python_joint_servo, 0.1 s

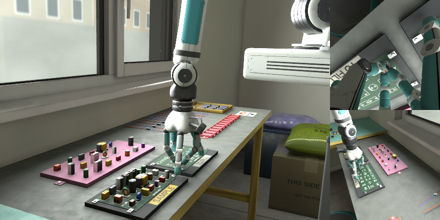R joints -45 47 127 1 6 27, 321 260 22, 0 0 -100, 96 29 0, 6, tips 0 -11 146, 94 -30 143, 7 9 146, -7 9 146, -94 -30 143. Torso joints 762. Camera -272 999 348, 66 -73 -18, -74 -67 3
arm.servo_j([-0.780, 0.814, 2.215, 0.014, 0.112, 0.475])
arm.gripper.move(0.006)
arm.move_thumb(0.000, -0.011, 0.146)
arm.move_index(0.094, -0.030, 0.143)
arm.move_middle(0.007, 0.009, 0.146)
arm.move_ring(-0.007, 0.009, 0.146)
arm.move_little(-0.094, -0.030, 0.143)
torso.move(0.762)

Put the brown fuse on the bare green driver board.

arm.servo_j([-0.783, 0.820, 2.212, 0.014, 0.110, 0.476])
arm.gripper.move(0.000)
arm.move_thumb(0.000, 0.001, 0.138)
arm.move_middle(0.000, 0.000, 0.139)
arm.move_ring(0.000, 0.000, 0.139)
